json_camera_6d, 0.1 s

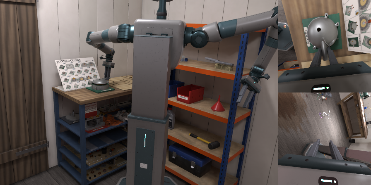R 610 65 1397, -51 80 -30, -77 -59 -24, 42. L -312 -131 2258, -15 97 19, -68 -24 69, 26. Base. Camera 1470, 4 -96 -28
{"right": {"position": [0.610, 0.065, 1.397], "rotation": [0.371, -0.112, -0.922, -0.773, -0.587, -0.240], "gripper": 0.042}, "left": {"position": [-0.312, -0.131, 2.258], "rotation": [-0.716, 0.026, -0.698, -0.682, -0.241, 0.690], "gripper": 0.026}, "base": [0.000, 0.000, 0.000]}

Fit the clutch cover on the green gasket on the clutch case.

{"right": {"position": [0.611, 0.065, 1.397], "rotation": [0.371, -0.112, -0.922, -0.773, -0.587, -0.240], "gripper": 0.043}, "left": {"position": [-0.312, -0.121, 2.261], "rotation": [-0.719, 0.023, -0.694, -0.678, -0.241, 0.694], "gripper": 0.000}, "base": [0.000, 0.000, 0.000]}
